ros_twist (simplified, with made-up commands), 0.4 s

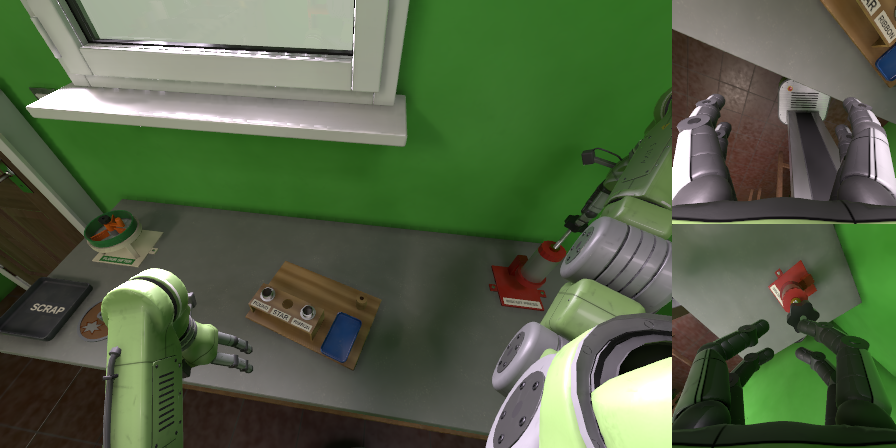R 414 -655 353, 0 -1 -100, 57 -82 1, 31, tips 19 -23 145, 18 23 146, -18 21 145, -18 -21 145. L 344 182 202, 0 0 -100, 0 -100 0, 126, tips 18 74 147, 18 -74 147, -18 -74 147, -18 74 147. Base. Camera 111 -20 805, 67 -15 -73, -22 -98 0

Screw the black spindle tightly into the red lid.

right_twist: {linear: {x: -0.184, y: 0.074, z: -0.080}, angular: {x: 0.00, y: 0.00, z: 0.00}}
right_gripper: {position: 0.069}
right_thumb: {thumb_x: 0.001, thumb_y: -0.036, thumb_z: 0.003}
right_index: {index_x: 0.000, index_y: 0.037, index_z: 0.003}
right_middle: {middle_x: 0.000, middle_y: 0.038, middle_z: 0.003}
right_ring: {ring_x: 0.000, ring_y: -0.038, ring_z: 0.003}
left_twist: {linear: {x: -0.001, y: -0.001, z: 0.000}, angular: {x: 0.00, y: 0.00, z: 0.00}}
left_gripper: {position: 0.126}
left_thumb: {thumb_x: 0.000, thumb_y: 0.000, thumb_z: 0.000}
left_index: {index_x: 0.000, index_y: 0.000, index_z: 0.000}
left_middle: {middle_x: 0.000, middle_y: 0.000, middle_z: 0.000}
left_ring: {ring_x: 0.000, ring_y: 0.000, ring_z: 0.000}
cmd_vel: {linear: {x: 0.000, y: 0.000}, angular: {z: 0.000}}
